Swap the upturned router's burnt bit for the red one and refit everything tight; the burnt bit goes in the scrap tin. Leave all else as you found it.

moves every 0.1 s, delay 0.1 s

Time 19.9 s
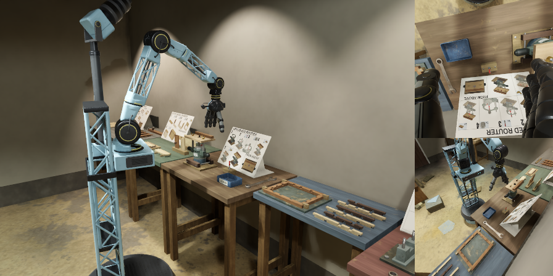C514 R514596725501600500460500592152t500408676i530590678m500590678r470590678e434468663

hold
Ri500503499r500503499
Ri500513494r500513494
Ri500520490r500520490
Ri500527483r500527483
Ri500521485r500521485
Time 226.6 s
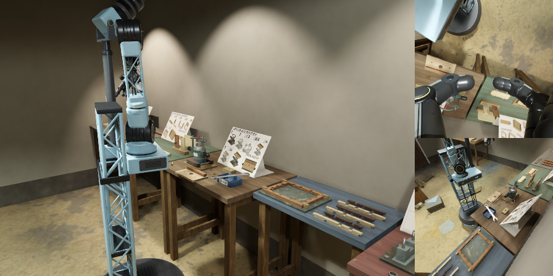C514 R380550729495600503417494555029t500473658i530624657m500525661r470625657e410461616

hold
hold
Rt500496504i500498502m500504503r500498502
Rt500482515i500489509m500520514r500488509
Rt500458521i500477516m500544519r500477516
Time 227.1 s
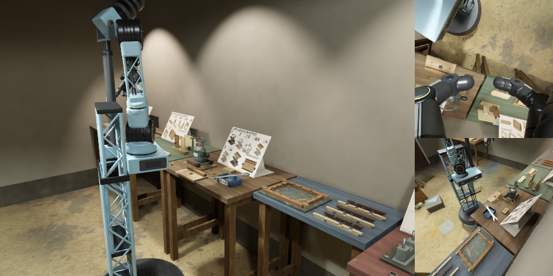C514 R380550729494600503417494555033t500471660i530623658m500528663r470623658e410461616

Rt500445514i500475517m500556513r500474517
Rt500454503i500477512m500539503r500477512
hold
Rt500487497m500509498
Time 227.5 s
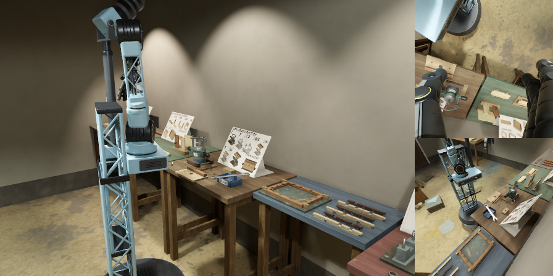C514 R381550729494600503417494556145t500415678i530595677m500584680r470594677e410461616

hold
Rt500499499i500499500m500501499r500498500
R518508501500502500500t500504500i500496500m500494500r500495500
R544519502500505500500t500507500i500492500m500491500r500492500
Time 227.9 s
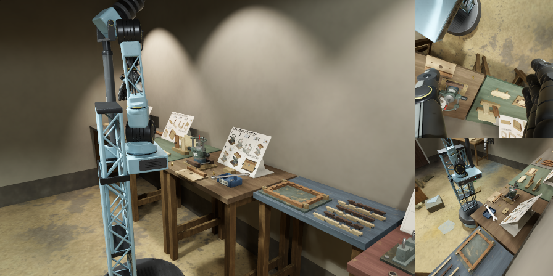C514 R381550729494600503417494556152t500408676i530590678m500590678r470590678e410461616

R564528502500508500500t500509500i500490500m500490500r500491500
R569529502500508500500t500510499i500490500m500490500r500490500
R567529502500508499500t500509499i500490500m500490500r500490500
R567529503500508499500t500507500i500490500m500490500r500490500
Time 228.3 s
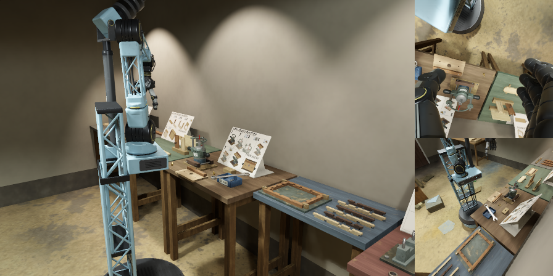C514 R402559730494600503422493563135t500418677i530579678m500577678r470578678e410461616

R568530503501509499500t500507500i500490500m500489500r500490500
R568530502501509499500t500507500i500489500m500489500r500489500
R567532500500508499500t500508500i500489500m500489500r500489500
R566533498500508499500t500508500i500489500m500489500r500489500
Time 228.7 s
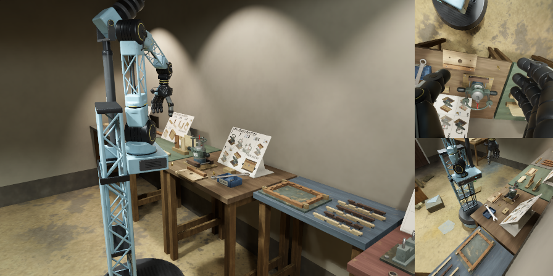C514 R429571732494600504430493571113t500427676i530566678m500564678r470565678e411460623

R565536495500508498500t500508500i500489500m500489500r500489500
R563538491501509498500t500509499i500489500m500489500r500489500
R560541487501509498500t500510499i500488500m500489500r500488500
R558543484500508499500t500510500i500488500m500489500r500488500
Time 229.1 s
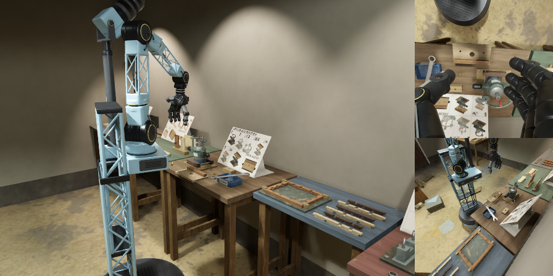C514 R458588730495600505440493580088t500437676i530551678m500549678r470550678e415460636

R556545481500508499500t500511500i500488500m500488500r500488500
R553546479500508499500t500510500i500489500m500488500r500489500
R552547477500508498500t500510500i500489500m500488500r500489500
R552547477500508498500t500511500i500489500m500493500r500488500
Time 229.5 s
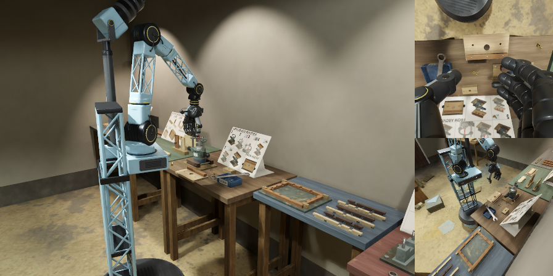C514 R477603723495600505448493585065t500448676i530538678m500536678r470538678e423461651

R553548477500508498500t500512500i500495500m500494500r500495500e534514542
R552548477500508499500t500512500i500495500m500495500r500495500e539517542
R552547477500508499500t500512500i500496500e544521538
R552547476501508499500t500512500e550524532
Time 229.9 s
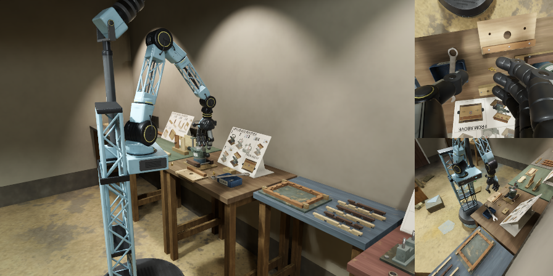C514 R498622714496600505457494590044t500460676i530529678m500527678r470528678e437467668

R552548476501508498500t500504499i500497499m500497499r500497499e553527527
R551547477500508498500t500501500i500499500m500500499r500499500
R545547481500506499500t500502500m500501500
R537546486500505499500t500504499i500499500m500499500r500499500
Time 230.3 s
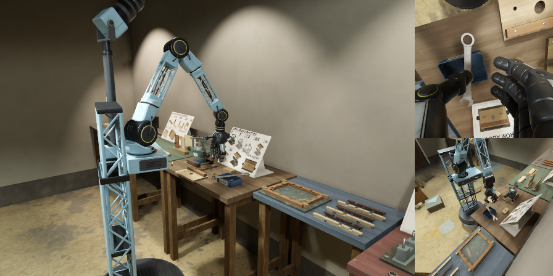C514 R521644704497600506469494595032t500468676i530525678m500524678r470525678e458477679

R526544491t500501500i500501500m500501500r500501500
R516540496t500502500
R509527499t500504499i500498499m500499499r500498499
R503512500t500499500i500500501m500501500r500500501
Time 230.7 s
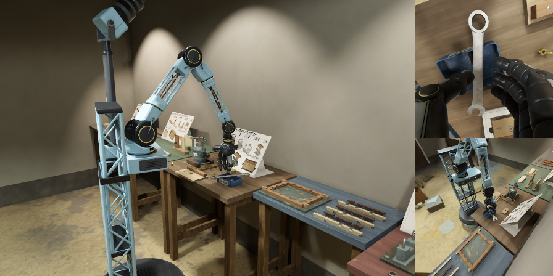C514 R531661700497600505472494596031t500471676i530526678m500525678r470526678e476489684

R500501501t500500501i500499500r500500501
Rt500500501i500501501m500501501
Ri500501500
R500502499
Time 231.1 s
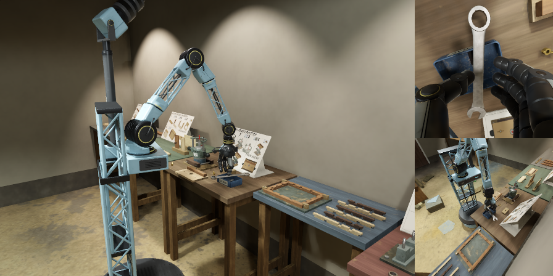C514 R531662701498600506472494596031t500472676i530525678m500526678r470525679e479491684

R499505496500501500500
R499510494
R500513495
R500514498
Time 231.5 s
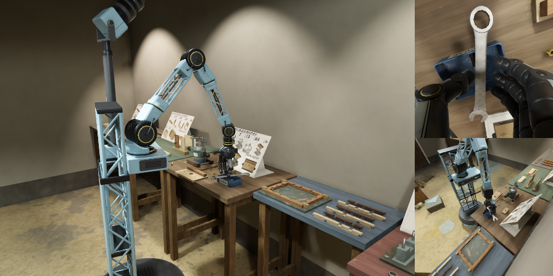C514 R531665699498600506472494596030t500472676i530526678m500526678r470525679e480492683

R500512500e508508502
R500509500e506506502
R500505500e503503501
Re501501500
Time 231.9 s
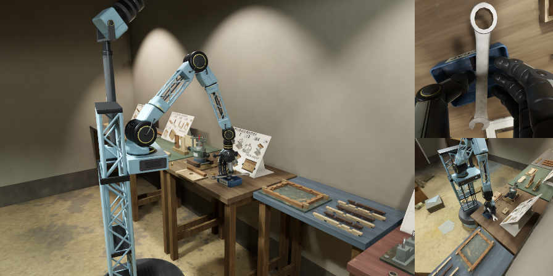C514 R531669699498600506472494596030t500472676i530526678m500526678r470525679e484495684

hold
hold
R500499500
R500498500
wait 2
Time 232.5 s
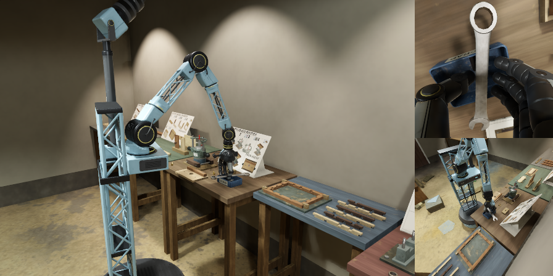C514 R531669699498600506472494596030t500472676i530526678m500526678r470525679e484496684

hold
Rt500502500i500497500m500498500r500497500
Rt500506500i500494500m500495500r500494500
Rm500495500r500494500
Rt500500499i500494500m500495500r500494500
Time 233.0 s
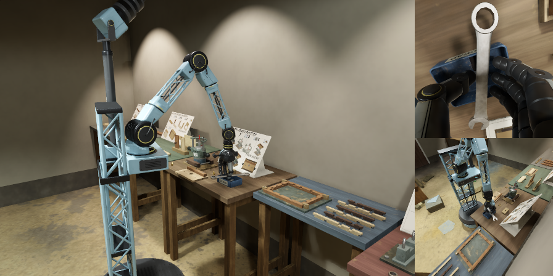C514 R531669699498600506472494596024t500475676i530522678m500523678r470522679e484495684

Rt500498500i500494500m500495500r500494500
Ri500499500m500495500r500498500
Rm500495500r500499499
Rm500498500r500500499
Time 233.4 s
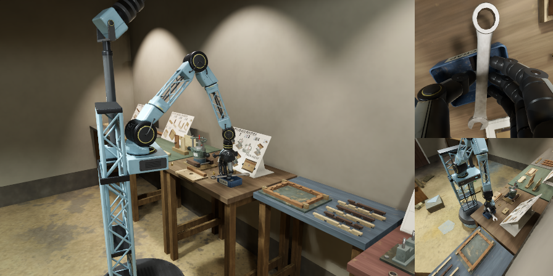C514 R531669699498600506472494596020t500474676i530519679m500517679r470518679e484495684

Rt500509497i500494498m500496498r500493498
R500500499t500518493i500489496m500492496r500489496
Rt500524490i500486495m500488495r500486495
Rt500522491i500488496
hold
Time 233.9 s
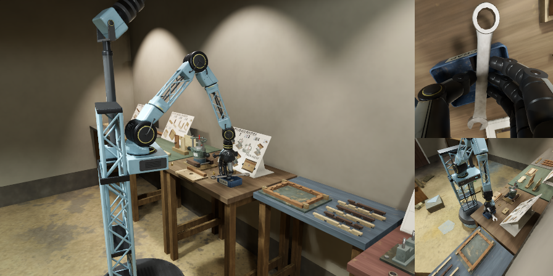C514 R531669699498600506472494596016t500476675i530516678m500516678r470516678e484495684

hold
R500496500
R500491500
R500484500
R497480500501499500500
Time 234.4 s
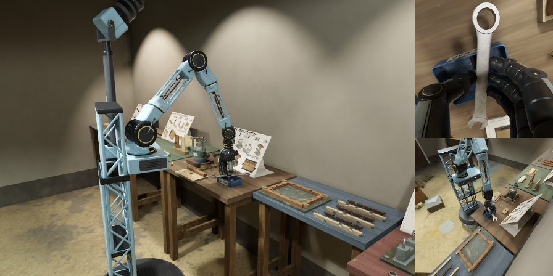C514 R531667699498600506472494596016t500476675i530516678m500516678r470516678e483495684

R485473500501495500500e476479494
R469469499500489500500e467473492
R452470500500484499500e460470488
R442474501500480499500
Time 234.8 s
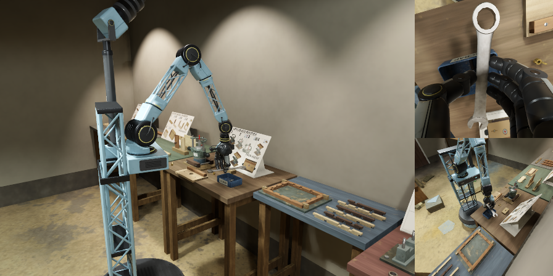C514 R526658699497600506466493594016t500476675i530516678m500516678r470516678e474487681

R439476505500477500500
R439475513499476501500
R442475522499475501500
R446475530500474500500
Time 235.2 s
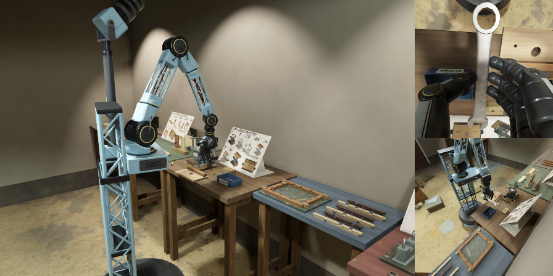C514 R499647702496600505436494577016t500476675i530516678m500516678r470516678e457475675

R448476535500474500500
R450478539500474501500
R457485547500475501500e476496508
R465492555500476501500e485502518
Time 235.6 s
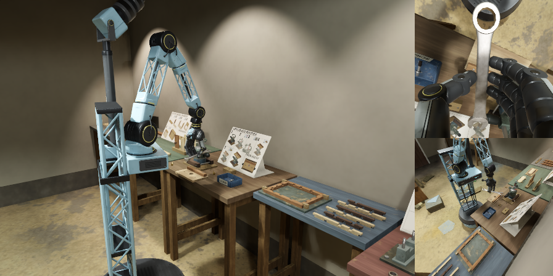C514 R478638716495600503413494549016t500476675i530516678m500516678r470516678e442469672

R469497560500476501500e492508526
R474499559501478500500
R489499543501486500500
R504499526501494500500
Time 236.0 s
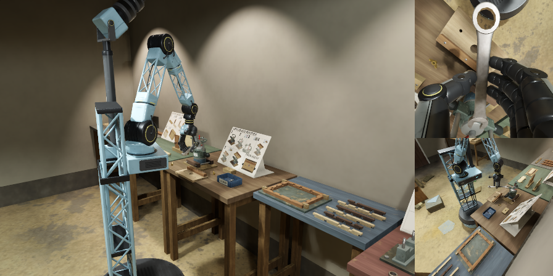C514 R466637739495600501402495520016t500476675i530516678m500516678r470516678e437471681

R510499511
hold
hold
hold
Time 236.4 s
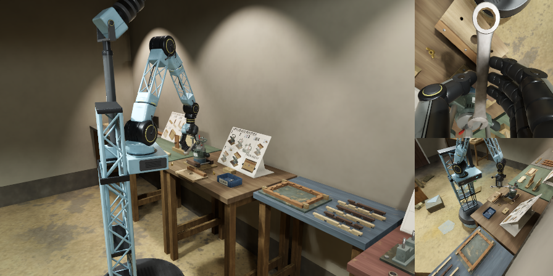C514 R468636743494600501402494518016t500476675i530516678m500516678r470516678e438473684

hold
hold
R501497502501503500500
R502496506501506500500
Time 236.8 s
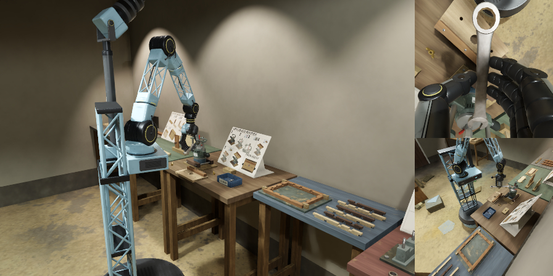C514 R468636743494600501402494518016t500476675i530516678m500516678r470516678e438473684

R503496509500506500500
R504498510500505500500
R503499511500504500500
R501500509500504500500
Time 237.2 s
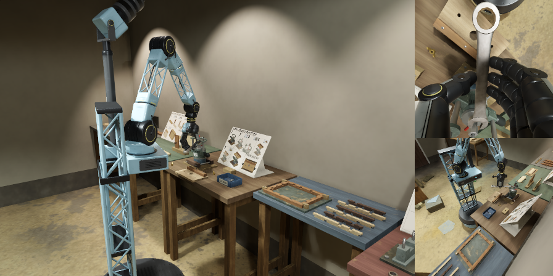C514 R470635747494600502404494526016t500476675i530516678m500516678r470516678e438474685

R499500505500503500500
R500499502
hold
R501498500501500500500
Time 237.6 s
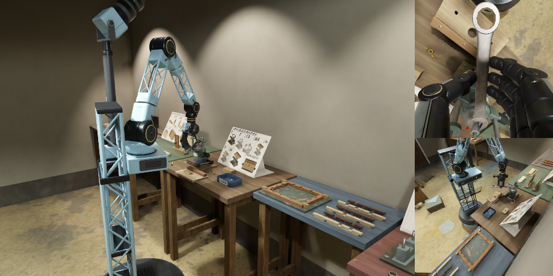C514 R470636749494600502404494529016t500476675i530516678m500516678r470516678e438475687

R500499500
hold
R499499501
R497499503
R494499506500501500500
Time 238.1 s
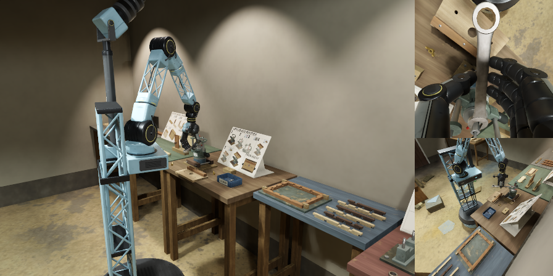C514 R470636749494600502404494529016t500476675i530516678m500516678r470516678e438474687

R490499507500505500500
R488499508500508500500i500487495r500489496
R488499508501509499500
R491499508501508499500
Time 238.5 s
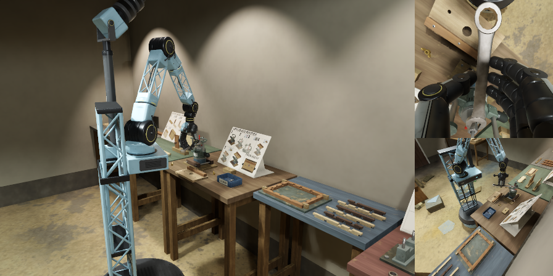C514 R466636751494600502407494535016t500476675i530517678m500516678r470515678e436475688

R494499508500507500500
R496499506500505500500
hold
hold
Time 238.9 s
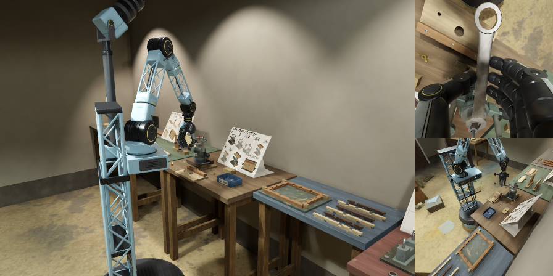C514 R464636754494600503411494544016t500476675i530517678m500516678r470515678e434475690

hold
hold
R502499504500503500500
R503499507500506500500
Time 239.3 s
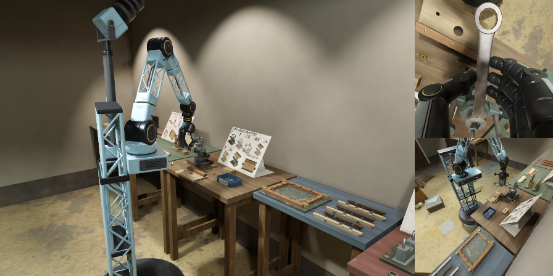C514 R463636754495600503411494546016t500476675i530517678m500516678r470515678e434475690

R504499509500505500500
R503500508500505500500
R495499511501510500500
R486499515501517500500e484502510
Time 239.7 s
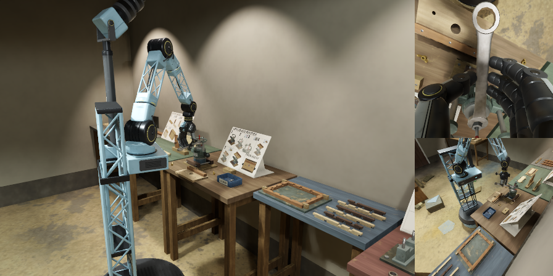C514 R464636758494600503416494553016t500476675i530516678m500516678r470516678e434476692

R482499519500521499500e479503512
R482499521500522499500e479504512
R485499521500522499500
R488498520501520500500
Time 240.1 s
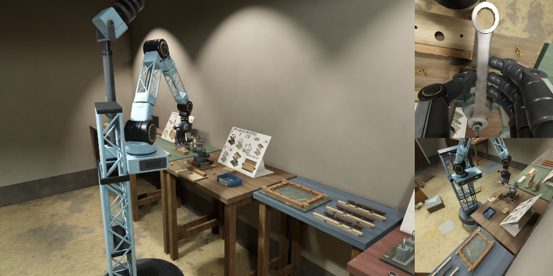C514 R457636765496600505434494575016t500476675i530516678m500516678r470516678e428477696

R493499514501513500500
R498500506
hold
hold
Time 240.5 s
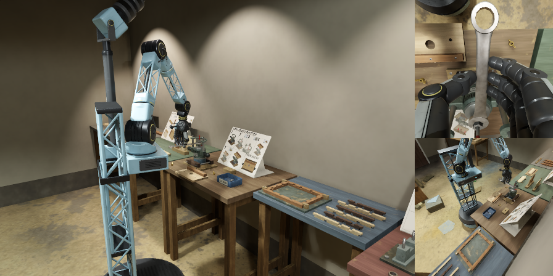C514 R454636769496600506446493584016t500476675i530515677m500516678r470516678e424478698

R497499510500508499500
R494499519500516499500
R493499524500520500500
R495499523500519500500
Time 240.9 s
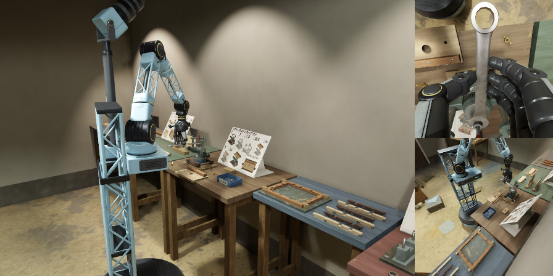C514 R452636773497600506458493590016t500476675i530515677m500516678r470516678e421479700

R497499520500517500500
R499499517500514499500
R500499511
R502499505501503499500
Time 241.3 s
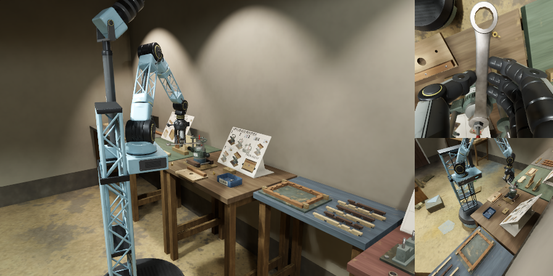C514 R450636780499600506478494597016t500476675i530515677m500515678r470516678e417482705

R502499502501501500500
hold
hold
R501499498500497499500
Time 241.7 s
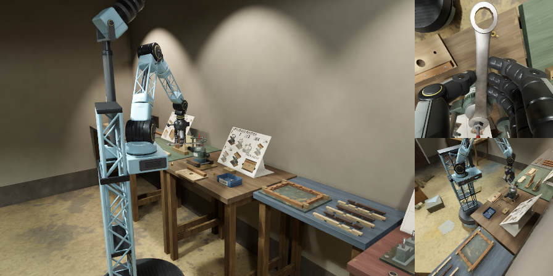C514 R450636780498600506479493598016t500475676i530515677m500515678r470516678e416482705

R500499495500495499500
R497499495500495500500
R492499497
R485499499e490499499
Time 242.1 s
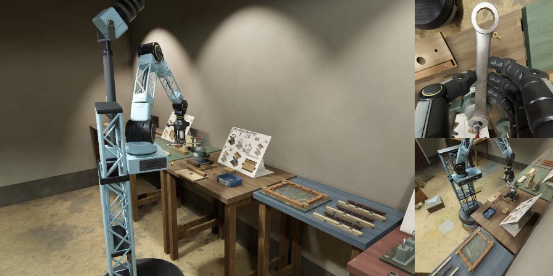C514 R450636779499600506475493597016t500476675i530515677m500516678r470516678e417481704

R480499500
R478499496
R478499491
R475499484
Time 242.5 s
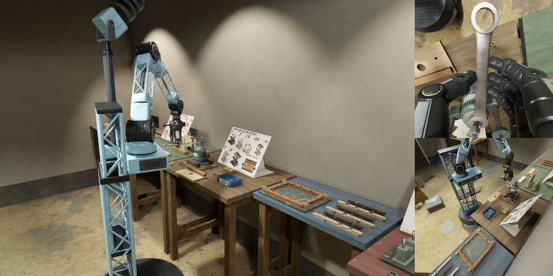C514 R442636778498600506474494596016t500476675i530515677m500516678r470516678e413481703

R475496480
R491484476
R513471473500498500500
R531464466500497500500
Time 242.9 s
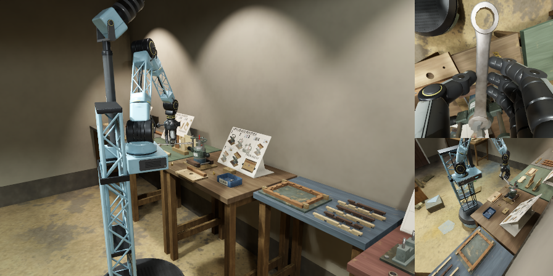C514 R436632770499600507474493596016t500476675i530515677m500516678r470516678e410476696

R539465460499496500500e513480458
R542467457499496500500e512482457
R543468456499496500500
R543468455499496500500
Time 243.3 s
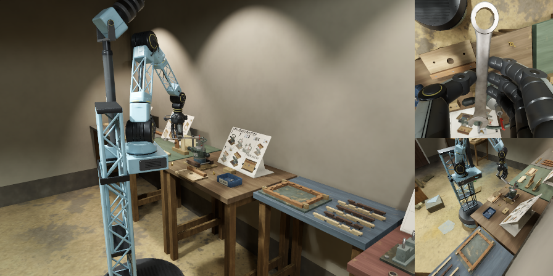C514 R451619754498600507468493595016t500476675i530515677m500516678r470516678e415468679

R543468456499496499500
R546471457499496499500
R549476459499496499500
R555485462499496500500
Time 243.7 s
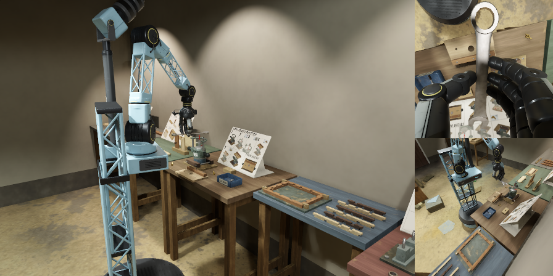C514 R469607737498600506463493593016t500476675i530515677m500516678r470516678e419463662

R559493464499496500500
R561497466499496499500
R561498466499495499500
R560497466499495499500e517506515
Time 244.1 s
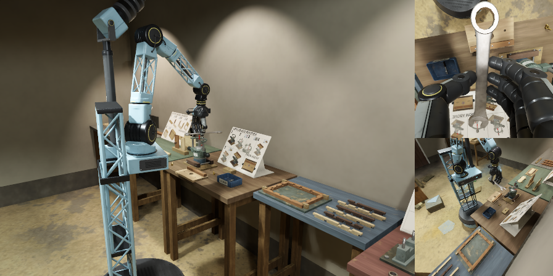C514 R489604725497600506458493591016t500476675i530515677m500516678r470516678e424463659

R561498466499495499500
R560498467499496499500
R560500467500496499500
R558511471500496499500
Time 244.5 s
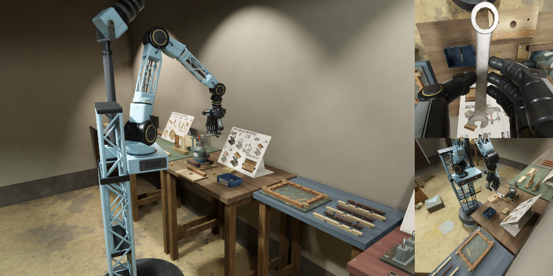C514 R516603709497600505452494587016t500476675i530515677m500516678r470516678e433465665

R555524476500496498500
R549539484499496499500
R545547488499497499500e548528532
R542552490500497499500e549532530
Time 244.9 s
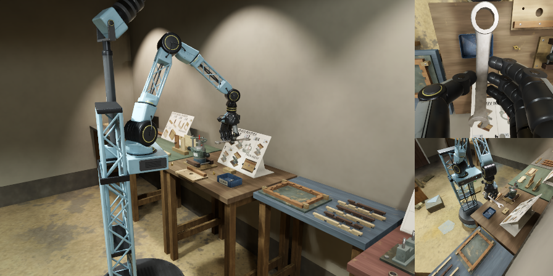C514 R537614701496600504446494584016t500476675i530515677m500516678r470516678e449472674

R541553491500498498500
R541553490500498498500
R541553491500497498500
R542553491501497498500e551540509
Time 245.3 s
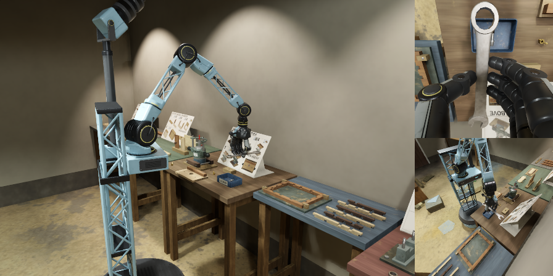C514 R554636697496600503444495582016t500476675i530515677m500516678r470516678e470486685

R542553492501497498500
R541553492
R540552492500498499500
R532549493500498499500e538542501
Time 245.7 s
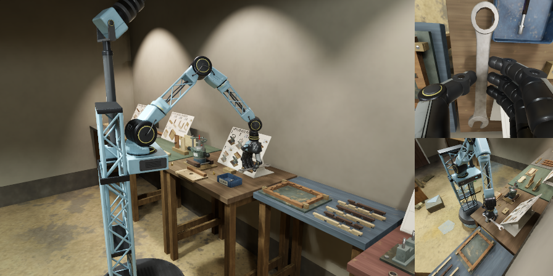C514 R571657694496600503441495580016t500476675i530515677m500516678r470516678e490503688

R523543496501498498500e529535501
R511531499501499498500
R504519500
R500511501
